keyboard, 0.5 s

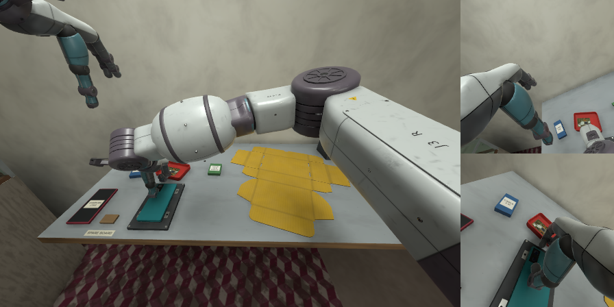R -262 412 428, 0 100 -3, 1 3 100, 27, tips 24 25 134, 25 91 135, 8 54 92. L -321 54 422, -7 94 34, 13 35 -93, 119, tips 22 14 152, 30 -130 154, 6 -130 154. Base. Camera 1244, 0 52 85, 100 0 0

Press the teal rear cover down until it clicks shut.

R> d33 r11 s53 i3
